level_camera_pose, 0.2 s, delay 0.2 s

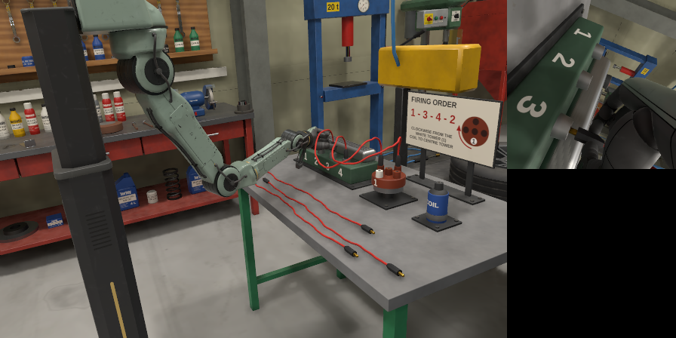R 304 445 1531, 95 28 16, -15 -5 99, 4, tips 23 39 128, 25 70 131, 8 54 75, -13 51 68. Base. Camera 575, -3 32 95, 100 8 0
R576611633595528516485495599004t500500500i500500500m500500500r500500500 B500500500

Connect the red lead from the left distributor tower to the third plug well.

R576615633592528527474495596000t502519490i503482489m500500501
